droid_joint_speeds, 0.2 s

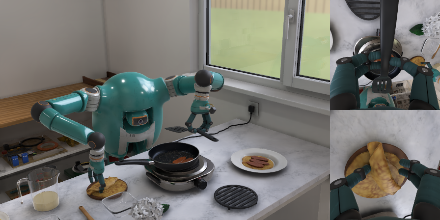R joints 105 79 -88 102 -78 82 36, 467 -306 813, -20 -2 -98, -97 -13 21, 61, tips 0 -40 141, 12 39 141, -12 38 141. L joints 124 48 -67 63 -79 100 -32, 619 107 1038, 4 -15 -99, 22 -96 15, 13, tips 0 16 129, 12 -14 130, -12 -13 130. Torso joints 389. Base. Camera 1973 -585 1662, -88 36 -32, 39 92 -3

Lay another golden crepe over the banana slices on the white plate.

[-0.02, 0.01, -0.01, 0.02, -0.02, -0.03, 0.01, 0.56, 0.000, 0.009, -0.012, 0.000, -0.014, -0.018, 0.000, -0.010, -0.017, 0.00, 0.00, 0.00, 0.00, 0.00, 0.00, 0.00, 1.00, 0.000, 0.000, 0.000, 0.000, 0.000, 0.000, 0.000, 0.000, 0.000, 0.000, 0.000, 0.000, 0.00]
